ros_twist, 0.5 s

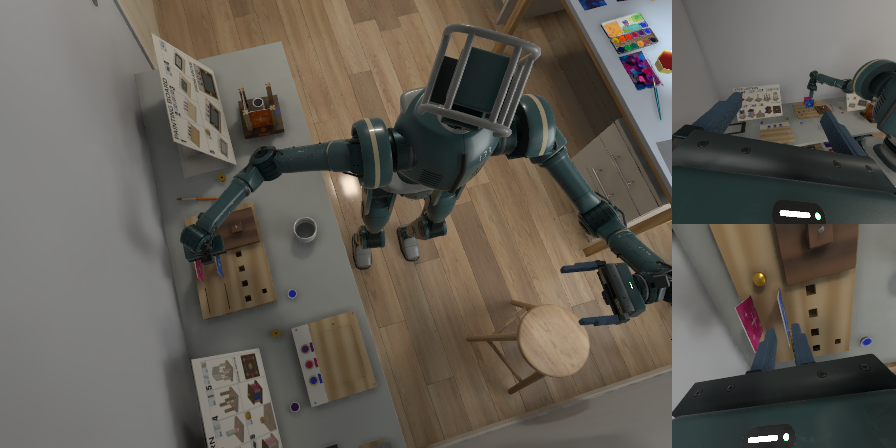R 160 -706 154, -1 0 -100, -9 100 0, 22. L 503 140 577, -9 -99 -7, -97 11 -24, 110. Base. Camera 561 -428 1571, -29 8 -95, 18 98 3

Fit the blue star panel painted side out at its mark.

right_twist: {linear: {x: 0.005, y: -0.002, z: -0.018}, angular: {x: 0.01, y: 0.00, z: -0.02}}
right_gripper: {position: 0.022}
left_twist: {linear: {x: 0.000, y: 0.000, z: 0.000}, angular: {x: 0.00, y: 0.00, z: 0.00}}
left_gripper: {position: 0.110}
cmd_vel: {linear: {x: 0.000, y: 0.000}, angular: {z: 0.000}}
